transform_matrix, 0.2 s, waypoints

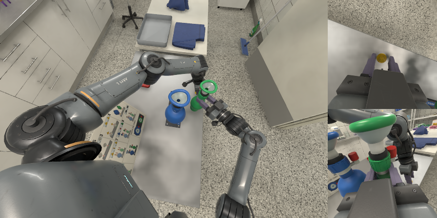R 540 135 963, 5 99 -14, 100 -5 0, 38. L 682 224 768, 20 -17 -97, -64 -77 0, 38. Base. Head 49 67. Camera 198 44 1507, 25 29 -92, 76 -65 0
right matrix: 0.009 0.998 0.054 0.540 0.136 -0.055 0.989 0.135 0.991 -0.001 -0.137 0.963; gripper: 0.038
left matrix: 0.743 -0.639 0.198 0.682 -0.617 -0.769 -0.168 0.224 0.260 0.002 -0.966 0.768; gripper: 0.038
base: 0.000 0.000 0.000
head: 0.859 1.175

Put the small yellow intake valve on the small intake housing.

right matrix: 0.007 0.998 0.055 0.540 0.130 -0.055 0.990 0.135 0.991 0.001 -0.130 0.963; gripper: 0.000
left matrix: 0.743 -0.640 0.196 0.683 -0.619 -0.769 -0.161 0.224 0.254 -0.001 -0.967 0.769; gripper: 0.000
base: 0.000 0.000 0.001
head: 0.857 1.175
